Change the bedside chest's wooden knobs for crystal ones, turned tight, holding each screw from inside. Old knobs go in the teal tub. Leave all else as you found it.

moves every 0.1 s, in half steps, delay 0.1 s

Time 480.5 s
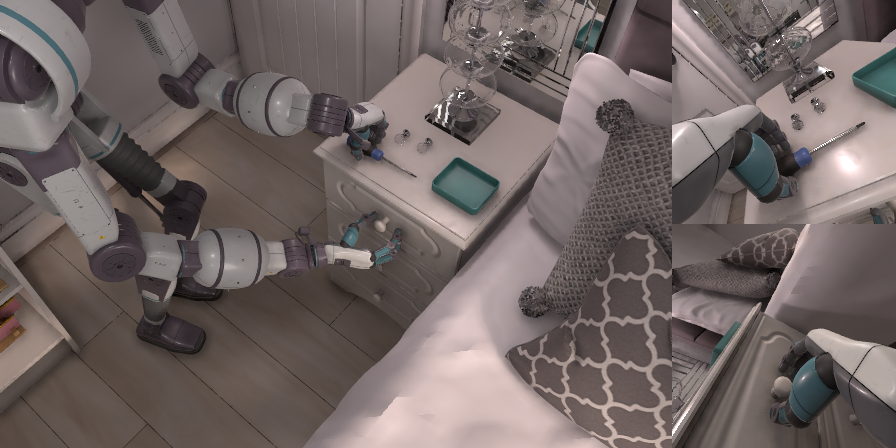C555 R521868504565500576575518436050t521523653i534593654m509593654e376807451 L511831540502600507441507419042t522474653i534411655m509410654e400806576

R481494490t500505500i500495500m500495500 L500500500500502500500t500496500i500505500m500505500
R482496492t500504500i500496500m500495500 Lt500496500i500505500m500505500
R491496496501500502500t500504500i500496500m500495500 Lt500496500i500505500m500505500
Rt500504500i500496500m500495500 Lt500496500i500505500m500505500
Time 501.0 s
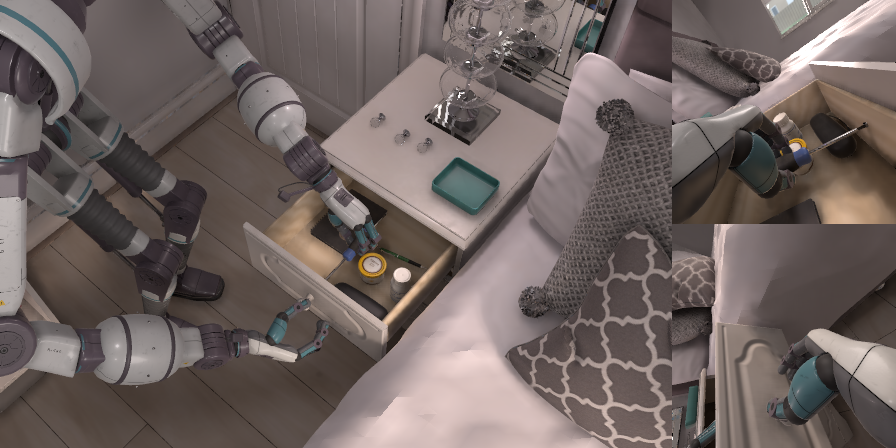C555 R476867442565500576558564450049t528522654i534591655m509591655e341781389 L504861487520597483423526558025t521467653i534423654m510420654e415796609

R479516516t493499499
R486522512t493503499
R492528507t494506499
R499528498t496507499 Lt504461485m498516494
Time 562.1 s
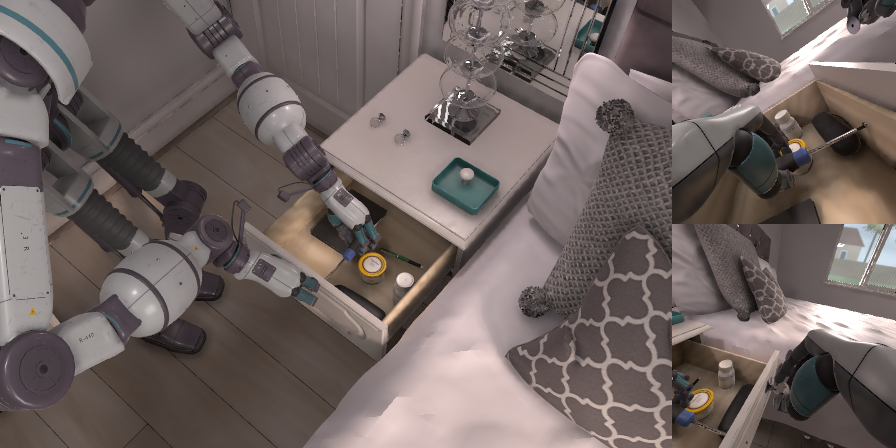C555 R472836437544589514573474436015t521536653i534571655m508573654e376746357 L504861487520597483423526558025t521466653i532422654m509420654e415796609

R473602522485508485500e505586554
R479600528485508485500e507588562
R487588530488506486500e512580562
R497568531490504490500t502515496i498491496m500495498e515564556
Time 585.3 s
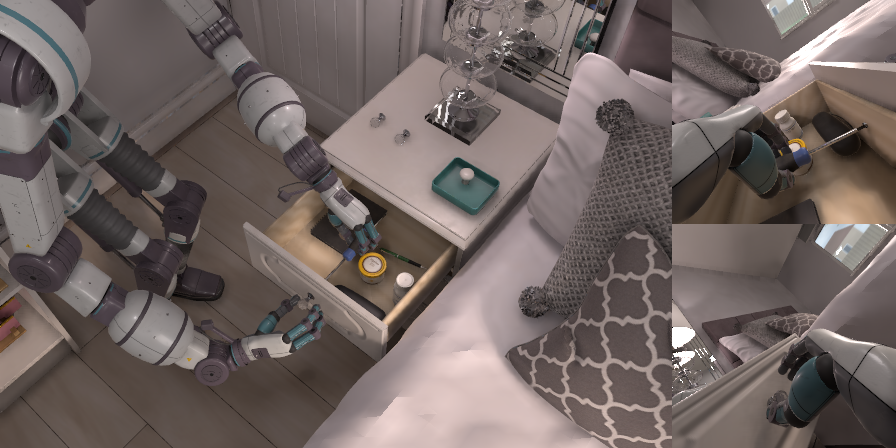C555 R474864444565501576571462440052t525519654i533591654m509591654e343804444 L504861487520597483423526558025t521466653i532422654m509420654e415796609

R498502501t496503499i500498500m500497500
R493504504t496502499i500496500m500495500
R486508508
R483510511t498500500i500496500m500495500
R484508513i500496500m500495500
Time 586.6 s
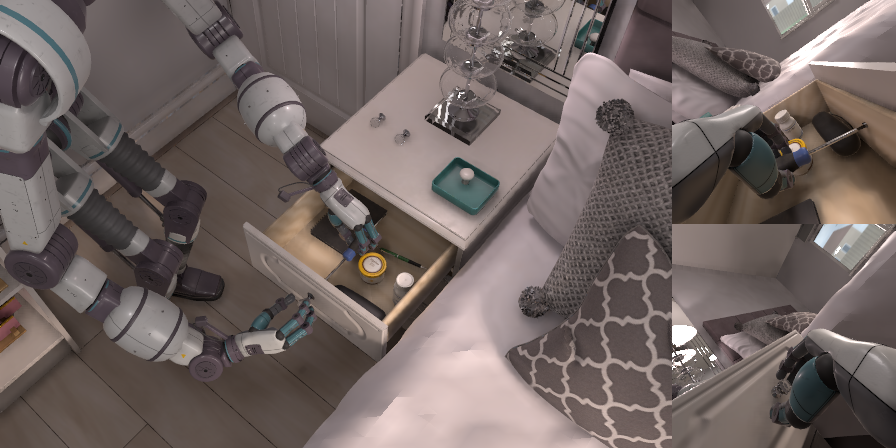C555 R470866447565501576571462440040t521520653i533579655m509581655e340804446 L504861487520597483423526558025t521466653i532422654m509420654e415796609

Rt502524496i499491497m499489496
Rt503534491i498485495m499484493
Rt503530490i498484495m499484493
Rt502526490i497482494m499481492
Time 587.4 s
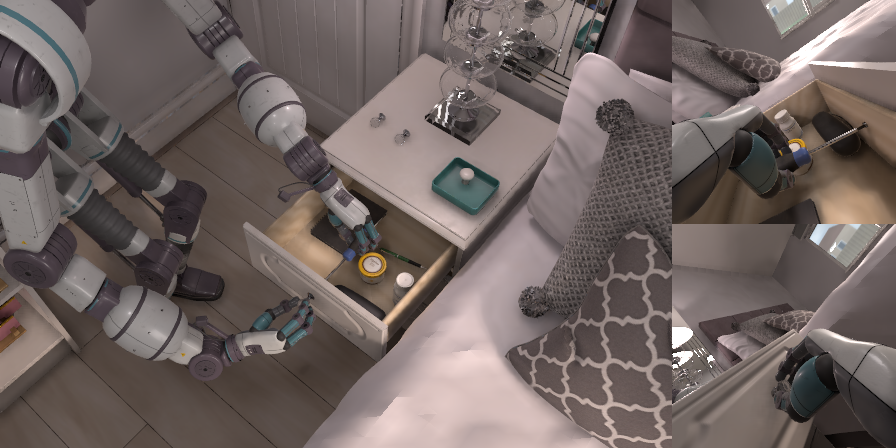C555 R470866447565500576573472438015t522539651i534574654m509576654e337803446 L504861487520597483423526558025t521466653i532422654m509420654e415796609

R497502504525500529500
R496502505526500531500t505528489i496483494
R496502505525500532500
R497502504524500530500
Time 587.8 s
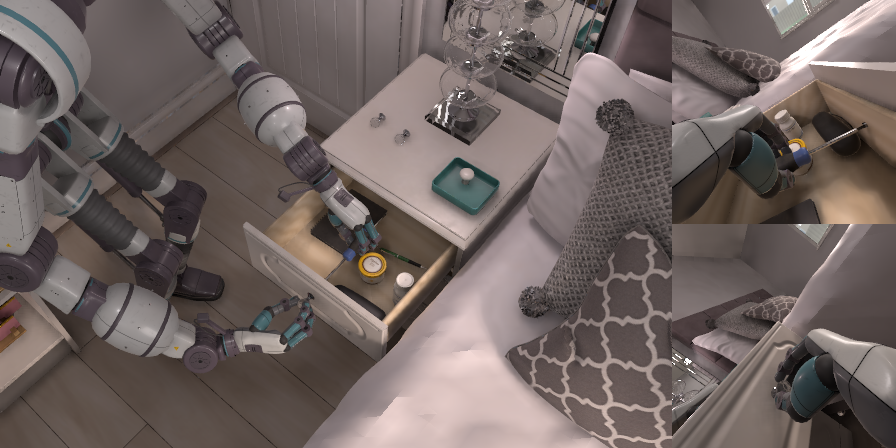C555 R470866447565500576576499435015t520539651i534573654m510577654e329800440 L504861487520597483423526558025t521466653i532422654m509420654e415796609

R497502504525500529500
R497502504525498529500
R496504505525498532500t509528489i497485494m497479491e481478442
R496504505525500532500
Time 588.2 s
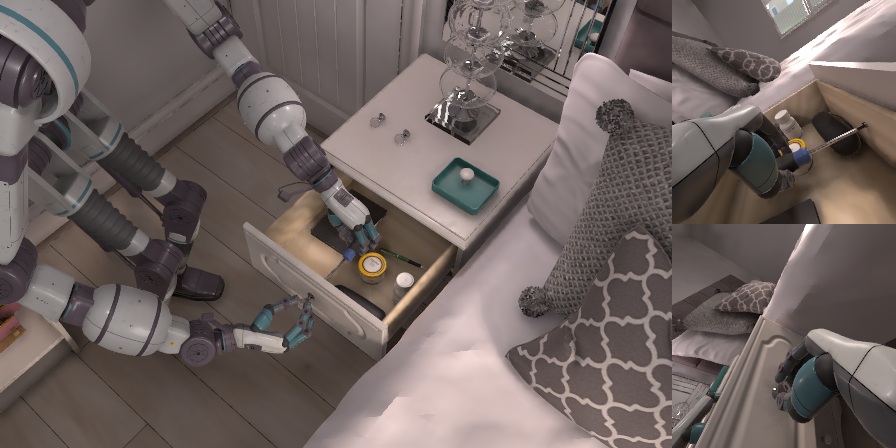C555 R471866447564500577573529438015t515539651i534571654m510577655e324796429 L504861487520597483423526558025t521466653i532422654m509420654e415796609

R495506507523500529500t513529489m497478490
R500500500494500494500
Rt517528490m498477489
hold
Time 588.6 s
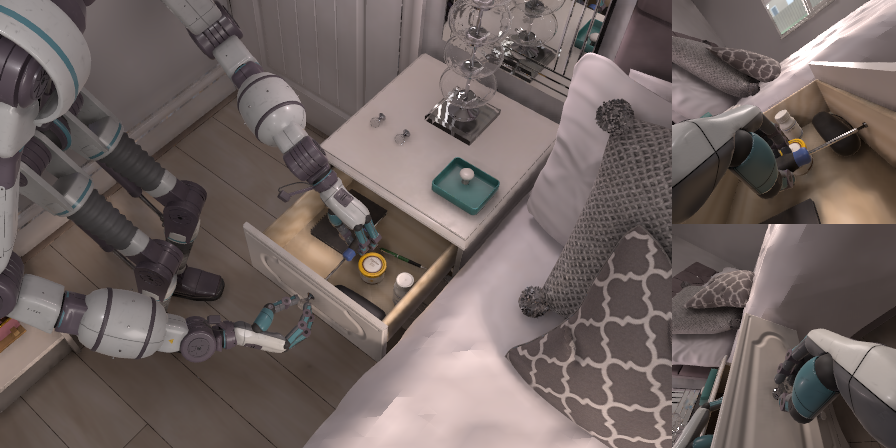C555 R471866447565500576572532439014t515539651i534570653m509577655e324796429 L504862487520597483423526558025t521466653i532422654m509420654e415796609

Rt516529489
hold
Rt517530488 L499498498
R500500500504500503500 L503496505500500500500
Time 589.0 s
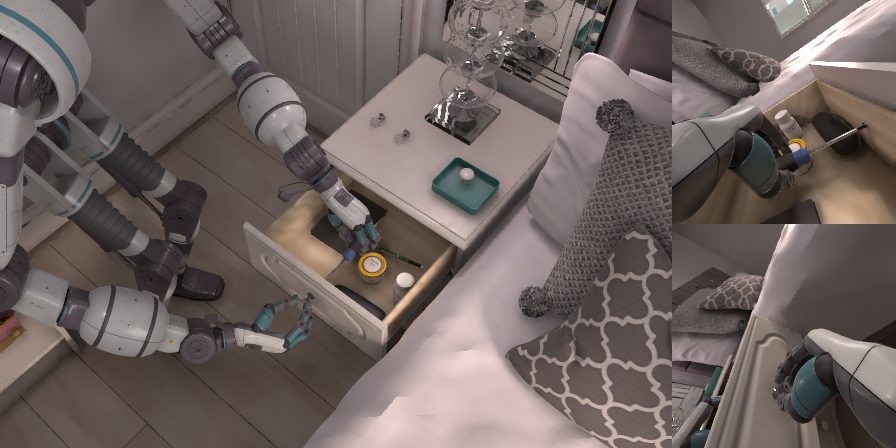C555 R471866446565500576572531439014t516539651i534570653m509577655e324796429 L504861487520597483423526558025t521466653i532422654m509420654e415796609

Rt518530488 L509486511502498499500
R500500500502500503500 L510464513506498499500
L502440508509496500500
R500500500501500502500t519530488 L498420505508496498500
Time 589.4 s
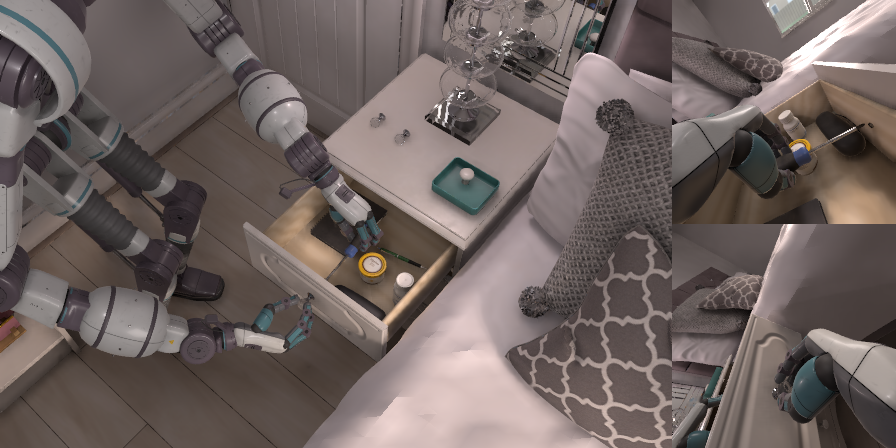C555 R471866446564500576572532439014t516539651i534570653m509577655e324796428 L506856489520597486423525559025t522466653i533422654m509420654e417794611

L497408504507498496500e515490515
Rt520530488 L499402503503498494500e516488516
R501500502501500502500 L497404499500500491500e510490515
R503500505t521531488i497486494 L491414489497502490500e505494509
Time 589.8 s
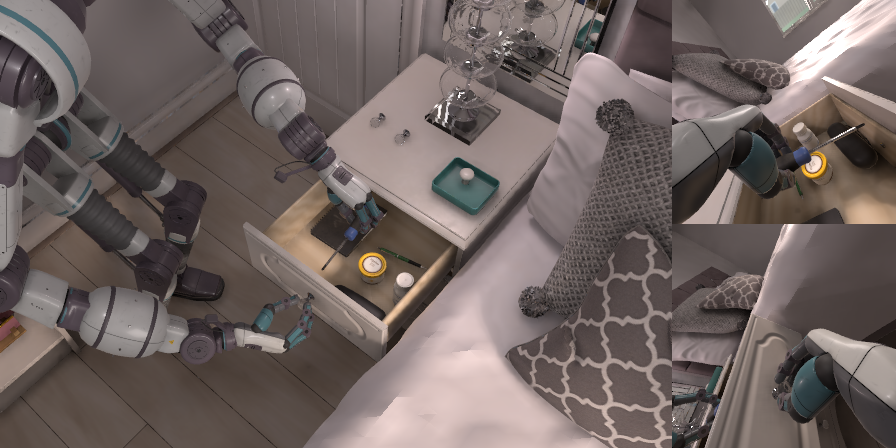C555 R471866446564500577573532439014t516539651i534570653m509577655e324796428 L505837490524596489423526558025t522466653i533422654m509420654e419792614

R507500508 L486428478494504490500t503462486i499518493
R510500513 L483452469493506492500
R510500517t504523490m498478488 L483476469494506494500
R509500525t489516494i497485495m499480492 L491490480
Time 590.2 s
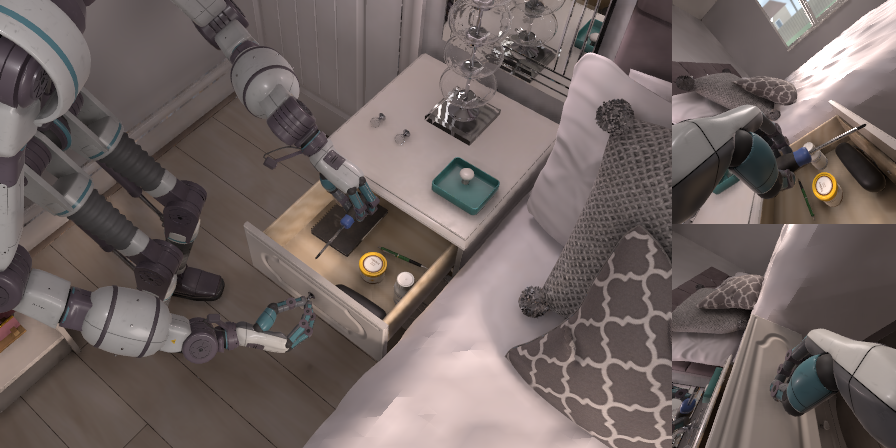C555 R473866447565500576572532439000t538554647i533567652m508572653e325796428 L502823485530594485426533559025t522467653i534423654m509420654e418793613

R512500530
R516500537i497484494m501481493 L498498501
R520498544t490519492i496482493m499479491
R525498550m497478491
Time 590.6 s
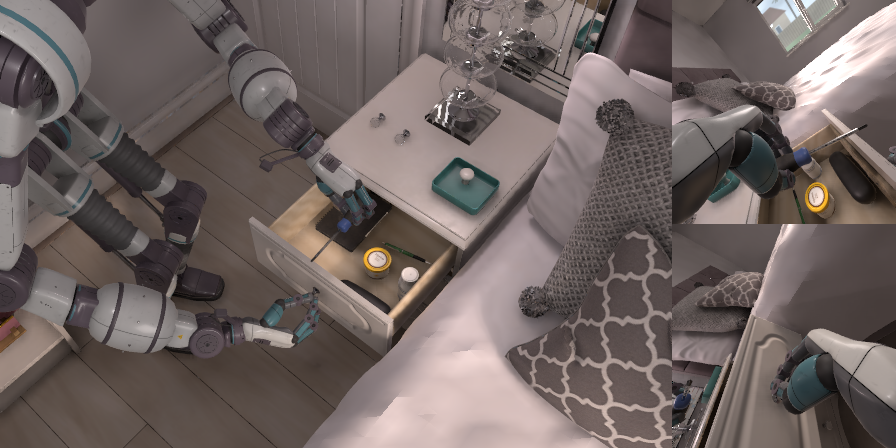C555 R477866451565500576572532439000t537553648i534566653m511571654e328798431 L502823483531594484427534559025t522467653i535423654m509420654e418793612

R530496554m495478490
R533496559
R536498565t490521490
R536504569t492522490i497481492m503478489
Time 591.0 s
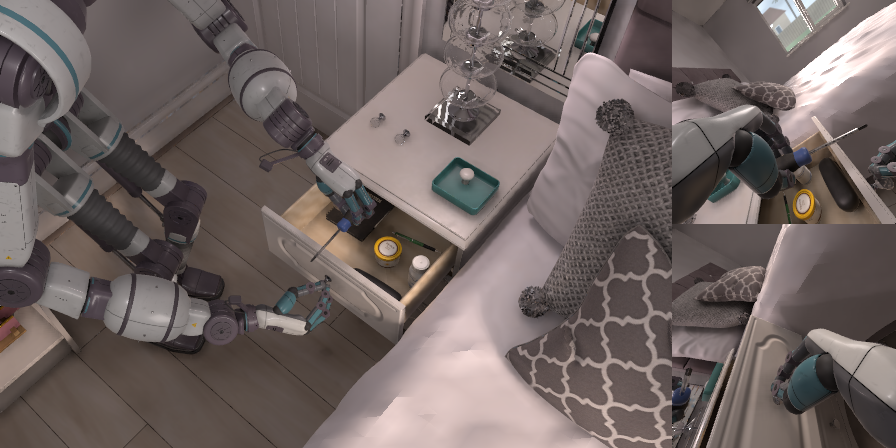C555 R484865460565500576572532439000t535553648i533566654m502569655e335801436 L502823483531594484427534559025t522467653i535423654m509420654e418793612

R542502571m505479490e533518548
R543500572m503478489e534518550
R546496575t489522490i491481492e539514545
R545494573i490482492
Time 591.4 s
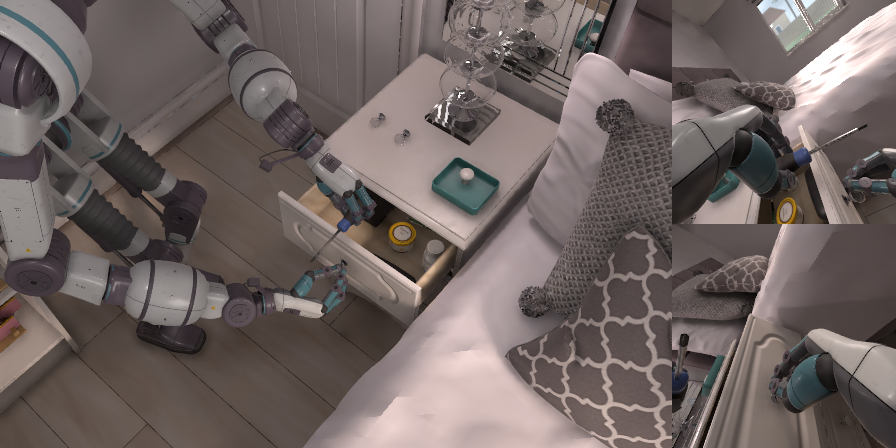C555 R495866472565500576572533439000t538553649i539566654m510569656e343805444 L502823483531594484427534559025t522467653i535423654m509420654e418793612

R543494572
R541496569i495480491m498477488
R539496565
R534496561
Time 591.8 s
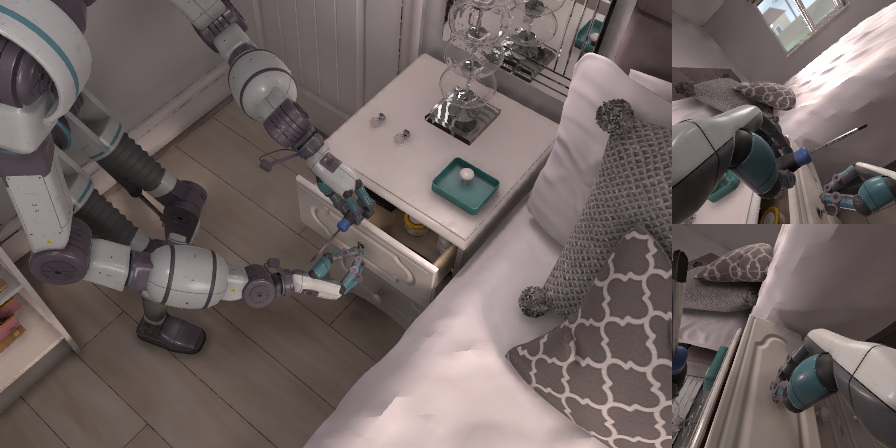C555 R506866486565500576572532439000t537554649i533566655m507570656e352807452 L502823483531594484427534559025t522467653i535423654m509420654e418793612

R529496557
R526498552
R522498547
R516498541
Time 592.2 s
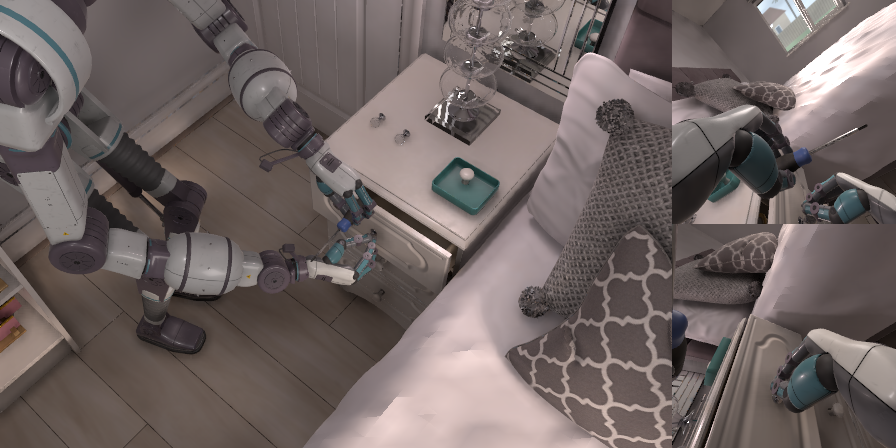C555 R512866493565500576572532439000t537554649i533566655m507570656e359807458 L502823483531594484427534559025t522467653i535423654m509420654e418793612

R512496534
R508496530
R506498527
R505498525
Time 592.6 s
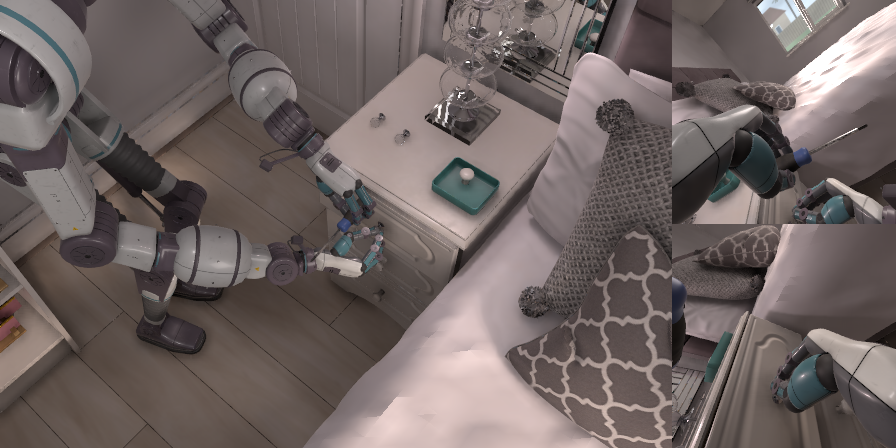C555 R516866497565501576572532438000t537554648i533566655m507570656e362807461 L502823483531594484427534559025t522467653i535423654m509420654e418793612

R501498522
R499498519
R498498517
R496498518
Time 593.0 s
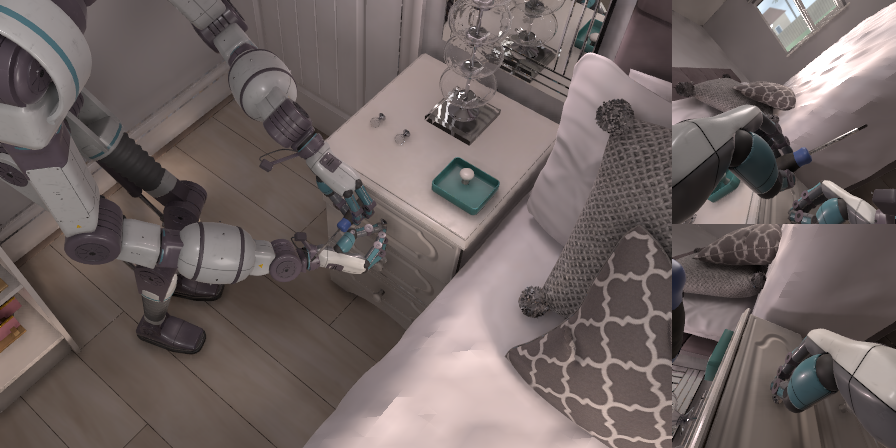C555 R517866499565500576572532439000t537554649i533566655m507570656e363807463 L502823483531594484427534559025t522467653i535423654m509420654e418793612

R496498518
R498498517
Lt505461486m499516494
R495498516
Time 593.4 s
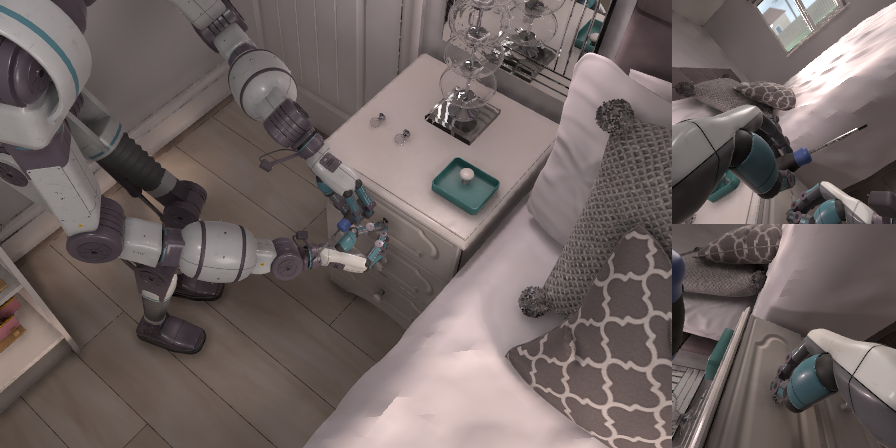C555 R518866500565500576572532439000t537554649i533566655m507570656e364807463 L502823483531594484427534559025t522467653i535423654m509420654e418793612

R495498516
R495498516
R495498516
R495498516
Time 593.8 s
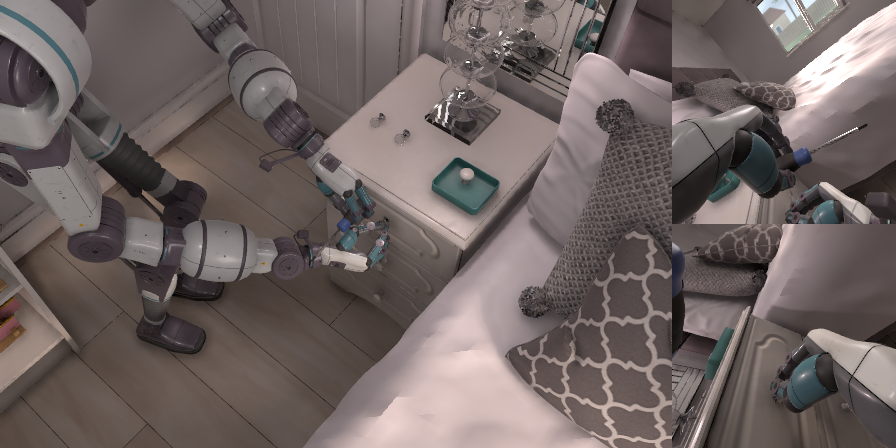C555 R519866501565501576572532438000t537554648i533566655m507570656e365807464 L502823483531594484427534559025t522467653i535423654m510420654e418793612

R495498516
R495498516
R495498516
hold
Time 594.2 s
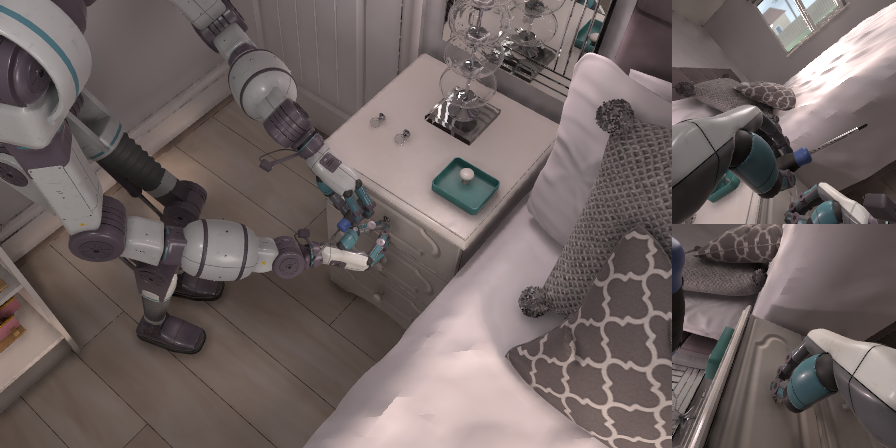C555 R519866501565501576572532438000t537554648i533566655m507570656e365807464 L502823483531594484427534559025t522467653i535423654m510420654e418793612

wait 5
L499498503
R495498516
R498498517
L498498501
R498498501500500500500t490522490i495479491m500476488
hold
hold
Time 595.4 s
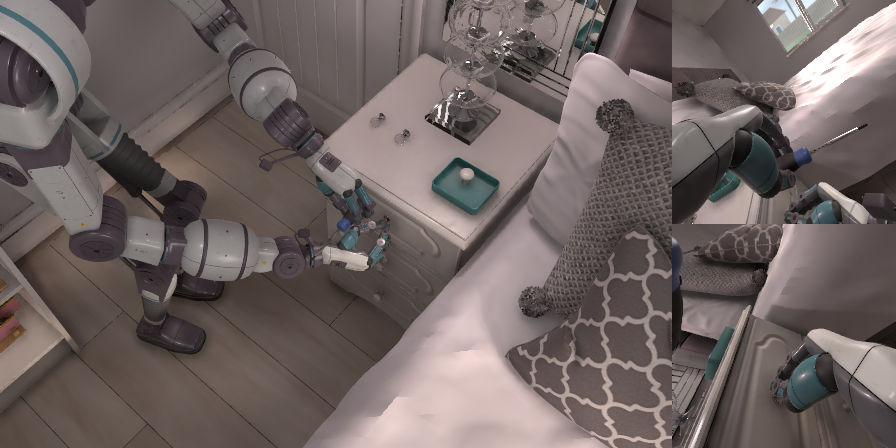C555 R519866501565501576572532438000t536553649i530566655m507568656e365807464 L502823483531594484427534559025t522467653i535423654m510420654e418793613

R497500506i500479491
Rt492523489
Rt492524489m500477488
R500500500500500500500
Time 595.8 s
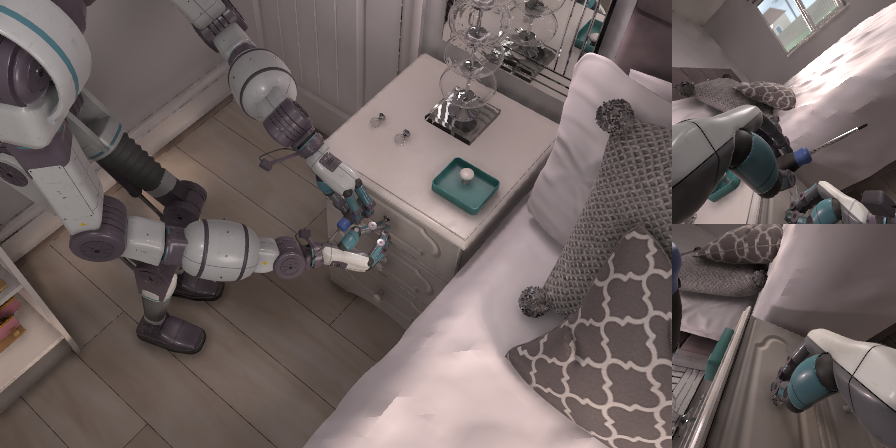C555 R520866500565501576572532438000t536553649i534565655m507567656e366807464 L502823483531594484427534559025t522467653i535423654m510420654e418793613

Rm499477487
Rt491525488i494477490
hold
Rt491524489m497481489
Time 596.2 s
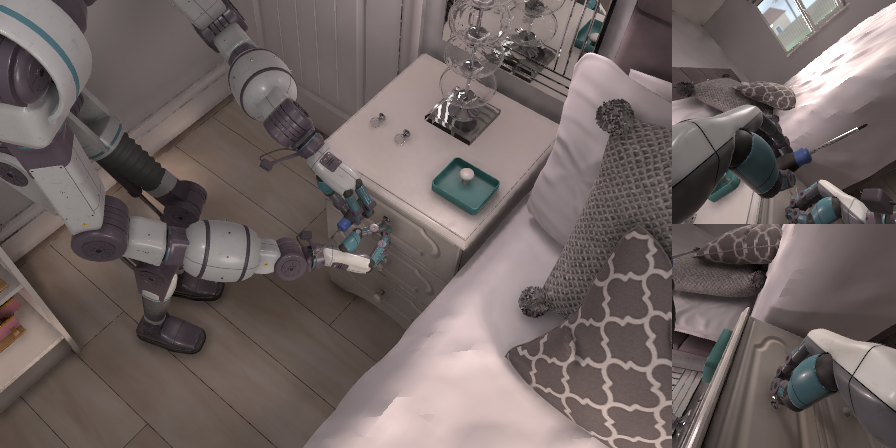C555 R520866499566501575571532438000t535555649i531567656m509562654e366807464 L502823483531594484427534559025t522467653i535423654m510420654e418793613

Ri497475490
Rt492523488i497475490
Rt494523488i498477491
R491492512t493515491i496483493m498489493
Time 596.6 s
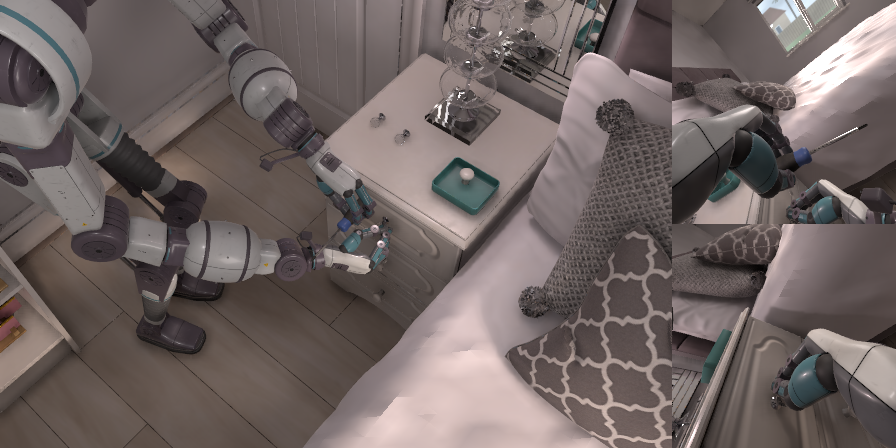C555 R521867499566501575571532437000t535555650i535567656m510560654e366807464 L502823483531594484427534559025t522467653i535423654m510420654e418793613

R488492516503498501500t491493499i500505500m500509499
Rt488471503i502523500m501525501
Rt487465504m499527501
Rt485462505i500520500m498523500
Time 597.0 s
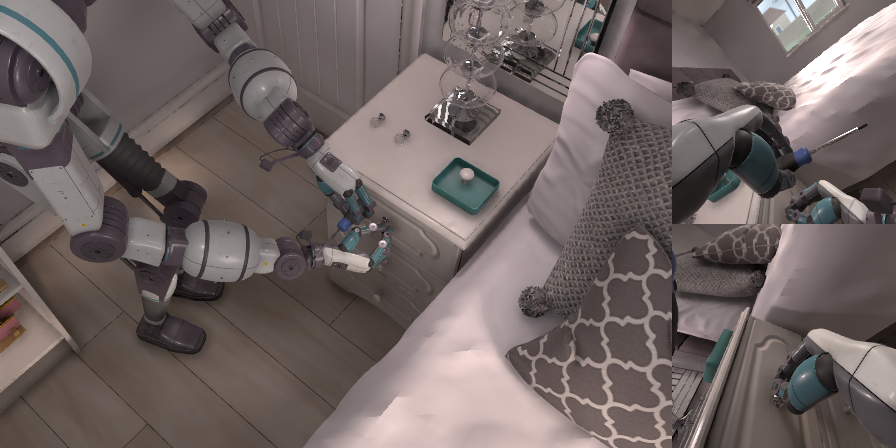C555 R519865501565500576572533439029t528535651i534585656m511583655e365807463 L501822483531594484427534559025t522467653i535423654m510420654e418793613

Rt489478500i500509499m498510499
R503500501499500498500t498496500m499503500
R499500498t502505500i500501499
R487500489499500498500t503507501
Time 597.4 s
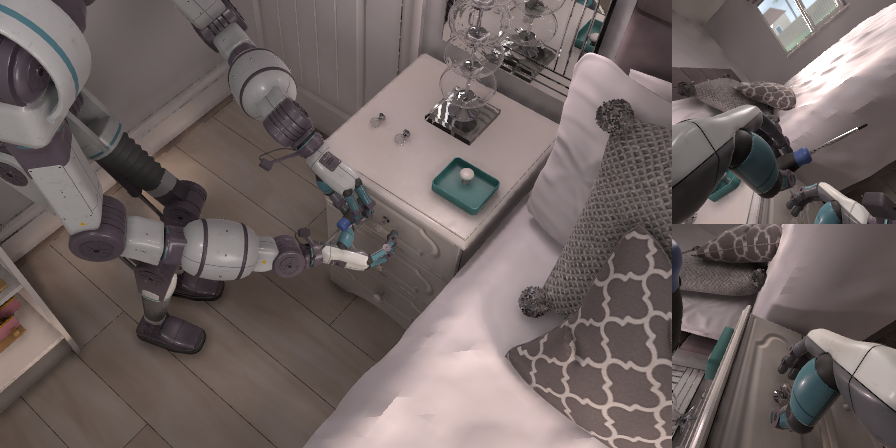C555 R519866501565500576572532438056t519517652i534594656m509593654e365807464 L502823483531594484427534559025t522467653i535423654m510420654e418793613

R469502474498500497500i500499500
R458506470493500492500i500499500 L500500500
R453508478490498485500
R459508488489498483500t500501501
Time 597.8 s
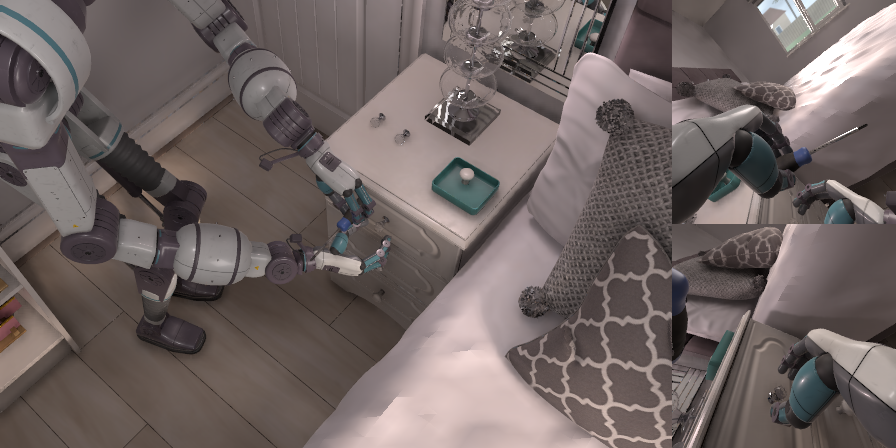C555 R511866496565500576574525437050t521522653i534593655m509593655e359807463 L502823483531594484427534559025t522467653i535423654m510420654e418793613

R467510493490500487500
R481504495t500501500i500499499
R492502498498500497500
hold
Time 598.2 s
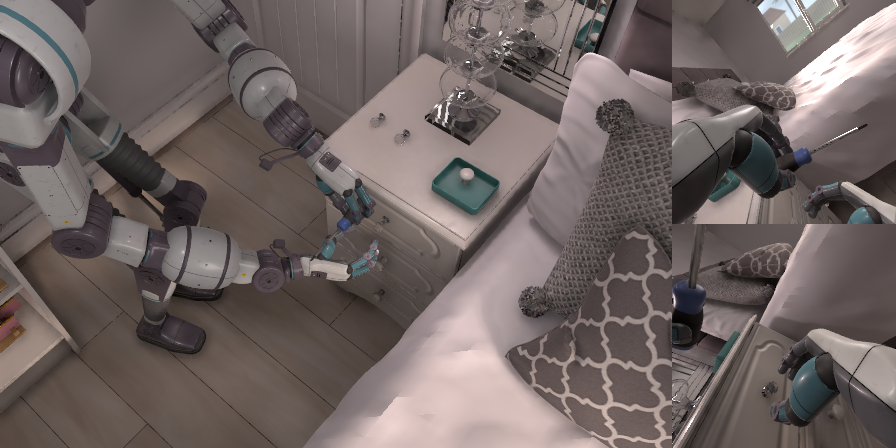C555 R506867495565500576575518436049t521523653i534592655m509593655e356807466 L502823483531594484427534559025t522467653i535423654m510420654e418793613

hold
hold
hold
Re500500509
Re499498523
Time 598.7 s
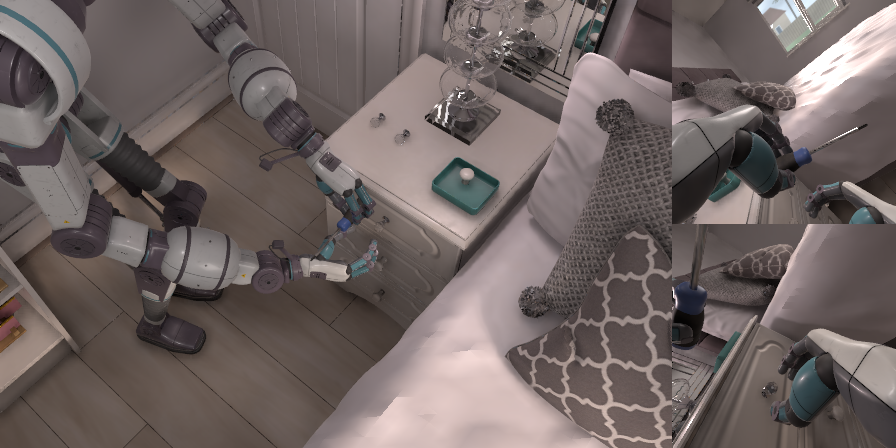C555 R507867495565500576575517436049t522523653i534592654m509593655e356807466 L502823483531594484427534559025t522467653i535423654m510420654e418793613

Re502498536
Re503496542
Re503496546 Lt505461485i496518494
Re506496547
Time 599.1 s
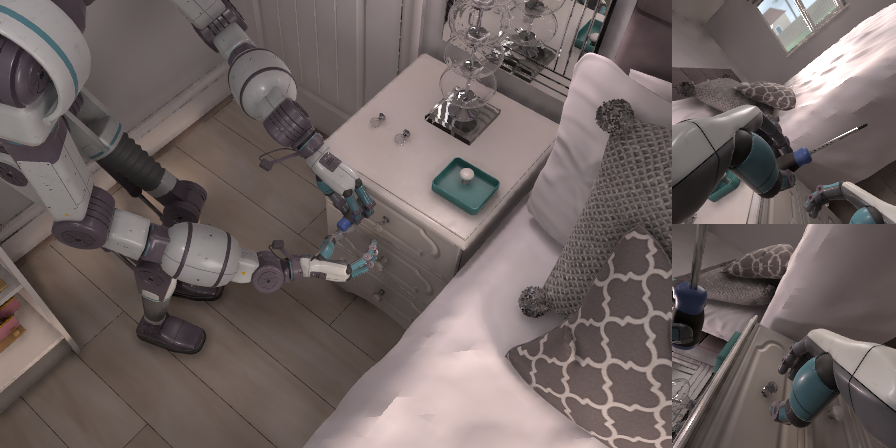C555 R507867495564500576575517437049t522523653i534592654m509593655e357806475 L502823483531594484427534559025t522467653i534423654m510420654e418793613

Re507494549
Re510492551
Re513490552
Re512492542
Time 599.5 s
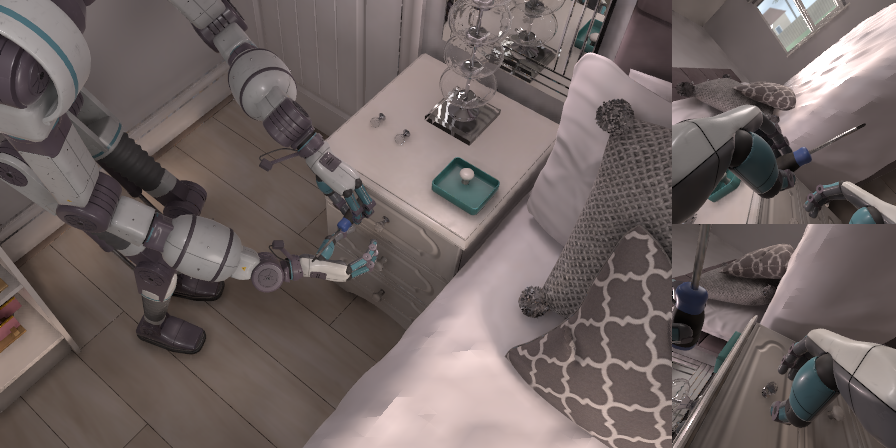C555 R507867495564500576575517437049t522523653i534592654m509593655e359805485 L502823483531594484427534559025t522466653i533422654m510420654e418793613

hold
hold
hold
hold
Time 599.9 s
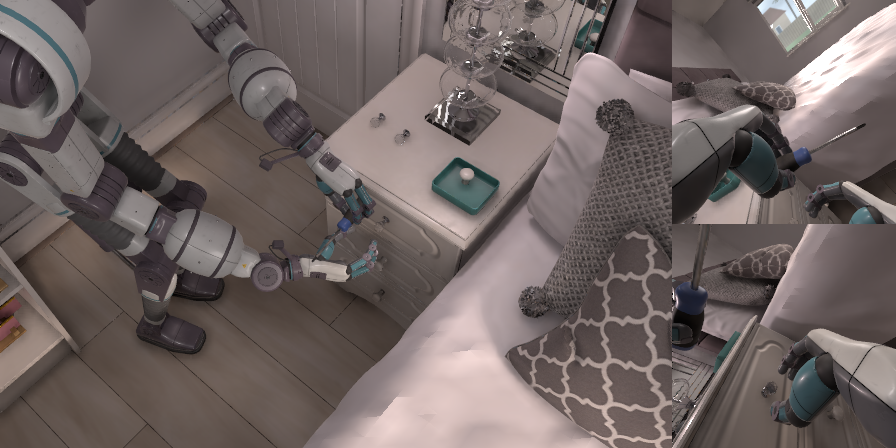C555 R507867495565500576575517436049t522523653i534592654m509593655e359804488 L502823483531594484427534559025t522466653i533422654m510420654e418793613

hold
R497508502 L498508501
R492526502501500502500e497518504 L496524500501500502500e497522499
R492540502e493536504 L496540500e497542499
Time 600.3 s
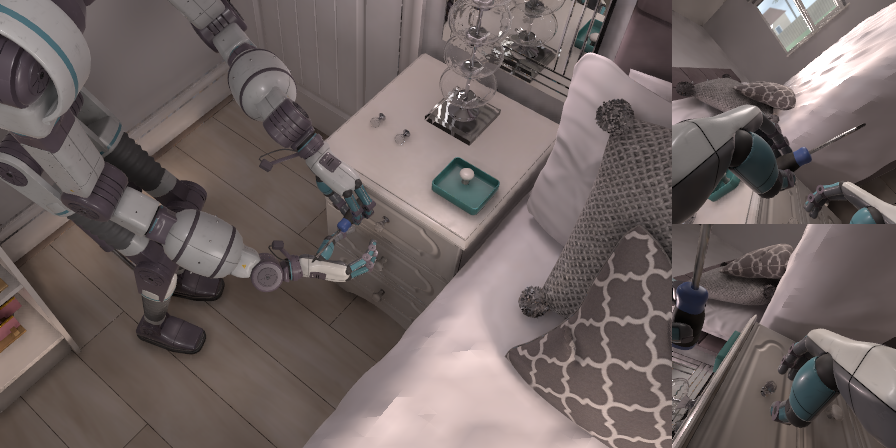C555 R506870495565500576575518437049t522523653i534592654m509593655e359805488 L501825483531594484427534559025t522466653i533422654m510420654e417794612

R497544499e494546501 L497544499e500550500
R508526498e502540499 L503528498e503542501
R511514499499500498500e502526499 L506512499499500498500e503526498
R508500498e503510501
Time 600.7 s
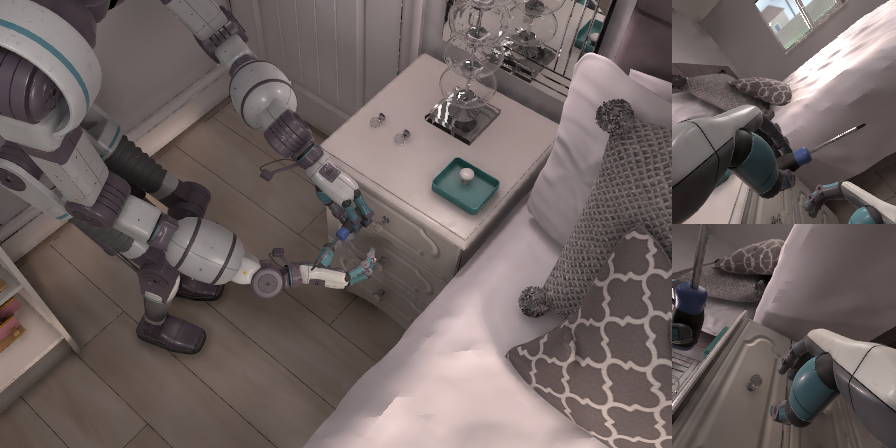C555 R506877495565500576575518437049t521523653i534592654m509593655e359814488 L501832483531594484427534560025t522466653i533422654m510420654e418803612

L503496501
hold
hold
hold
R505534504e524504485
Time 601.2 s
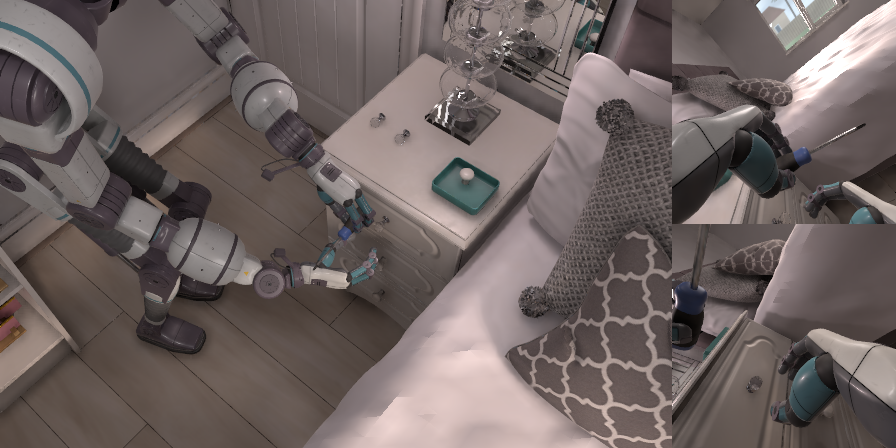C555 R507876495565500576575518436049t521523653i534592654m509593655e359814488 L502831483531594484427534559025t522466653i533422654m510420654e418803612

R511568508e551508469
R518588508e575510458
R520594507e590508452
R516584507e592502456
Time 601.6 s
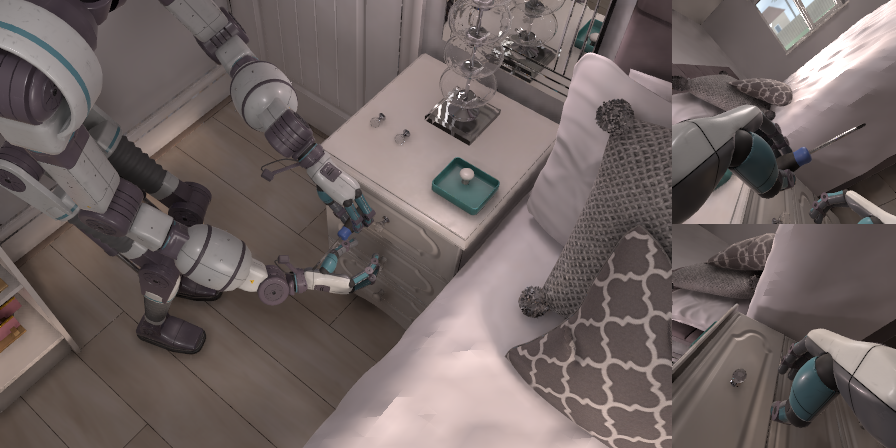C555 R509891497565499576575517436049t521523653i534592654m509593655e374815480 L502831483531594484427534559025t522466653i533422654m510420654e418803612

R513570507e591496461
R510562506e600490463
R512556505e618480462
R510542506e625470465
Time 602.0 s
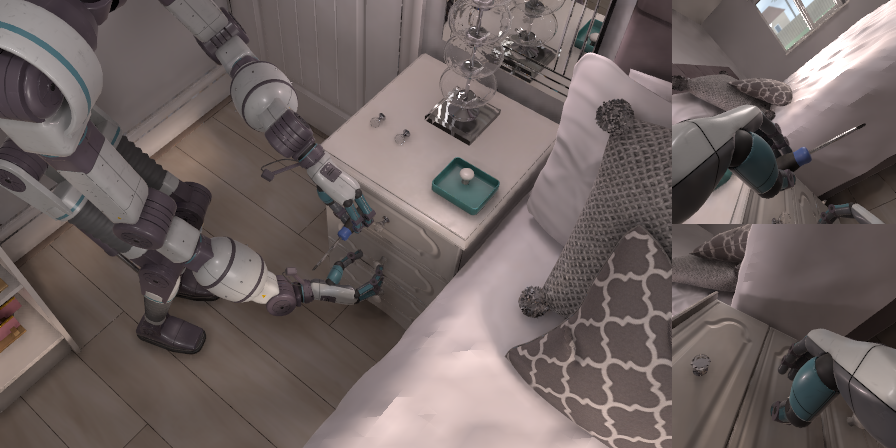C555 R512905498565499576575517436049t521523653i534592654m509593655e397812472 L502831483531594484427534559025t522466653i533422654m510420654e418803612

R507524505e610468471
Re565478485
hold
hold
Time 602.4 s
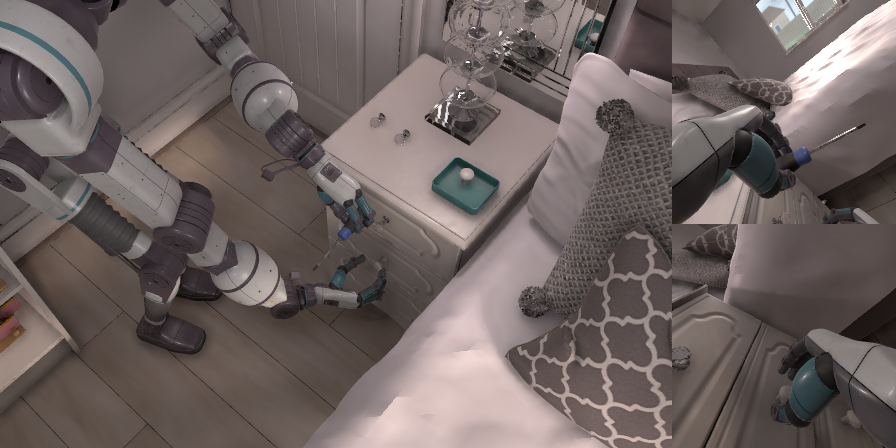C555 R513909498565500576575518436049t521523653i534592654m509593655e412808468 L502831483531594484427534559025t522466653i533422654m510420654e418803612

hold
hold
hold
Lt504461485
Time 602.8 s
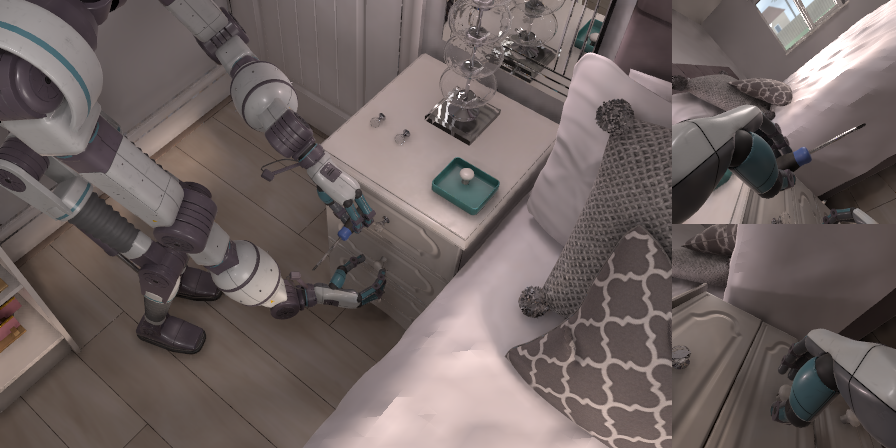C555 R513910498564500576575518437049t521523653i534592654m509593655e412808468 L502831483531594484427534559025t522466653i533422654m510420654e418803612

hold
R501500497
R504500491499502498500
R506498485496502497500e497502495
R506496483496502497500e493502492
R509492479496502497500e492502490
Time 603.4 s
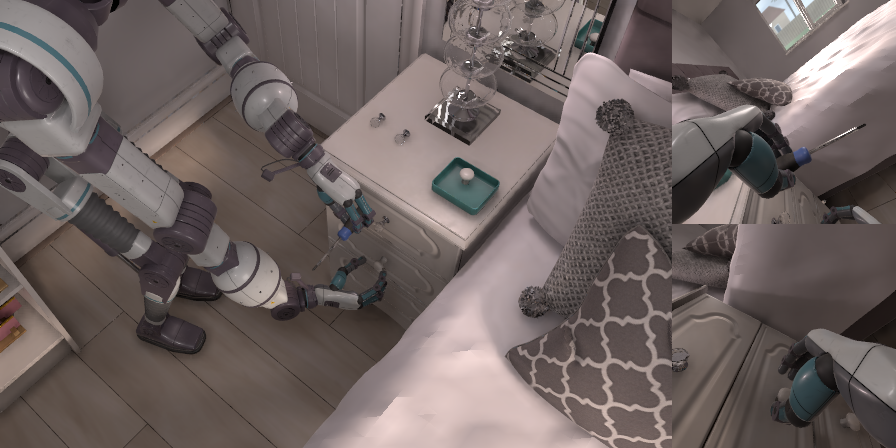C555 R514909496565500576575515435049t521523653i534592654m509593655e411808467 L502831483531594484427534559025t522466653i533422654m510420654e418803612

R509494479496502497500e490504490
R511490483498502497500e489504488
R507492487e486506487
R503494489499500498500e486506487
